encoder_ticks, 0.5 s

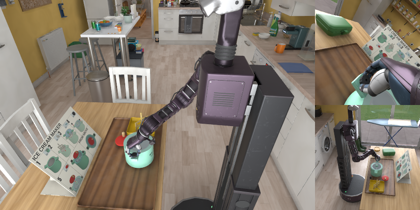R joints 20 28 -60 106 6 -63 47, 414 -27 153, 0 1 -100, 95 32 0, 20, tips 13 22 104, 20 54 105, 5 56 106, -8 34 48, -18 34 43. Torso joints 852. Base. Camera 164 676 956, 14 -82 -56, -99 -16 -2
2274,2372,1367,3250,2112,1328,2579,20,13,22,104,20,54,105,5,56,106,-8,34,48,-18,34,43,852,0,0,2048

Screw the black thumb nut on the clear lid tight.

2114,2150,1569,3216,1810,1128,2708,6,15,36,101,19,48,104,5,47,102,-8,35,47,-18,35,43,853,0,0,2048
